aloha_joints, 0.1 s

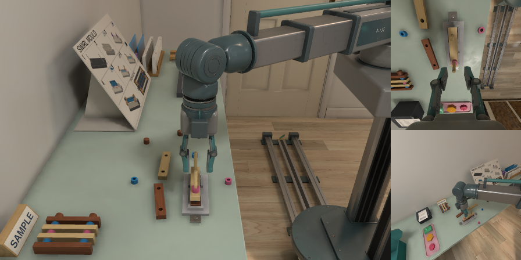R joints -39 92 153 145 0 -92 -51, 641 476 114, 1 0 -100, -100 0 -1, 37. Torso joints 680. Camera 649 1088 554, 0 -86 -50, -100 0 1
[-0.679, 1.613, 0.153, 0.145, 0.000, -1.605, -0.890, 0.38, 0.680]

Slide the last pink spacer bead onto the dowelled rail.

[-0.672, 1.617, 0.130, 0.122, 0.000, -1.611, -0.897, 0.38, 0.680]
